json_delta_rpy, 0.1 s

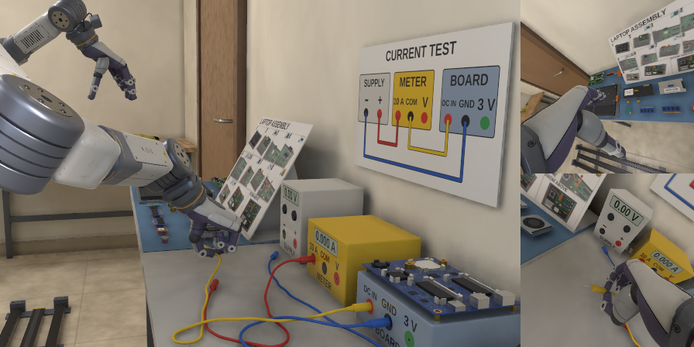R 453 -378 832, 8 15 -99, 94 -34 2, 0, tips 16 37 106, 20 52 107, 6 44 67, -10 40 59, -21 40 54. L 544 136 1127, 0 0 -100, -100 0 0, 96, tips 15 12 123, 21 -106 124, 4 -106 125, -13 -107 122, -28 -104 102. Base. Camera -143 -1071 1138, 71 69 -16, 70 -71 1

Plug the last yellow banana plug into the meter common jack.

{"right": {"position": {"x": -0.1, "y": -4.8, "z": 2.5}, "rotation": {"roll": 0.9, "pitch": 0.5, "yaw": -3.9}, "middle": {"middle_x": 0.0, "middle_y": 0.0, "middle_z": -1.4}, "ring": {"ring_x": 0.1, "ring_y": 0.5, "ring_z": -1.0}}}
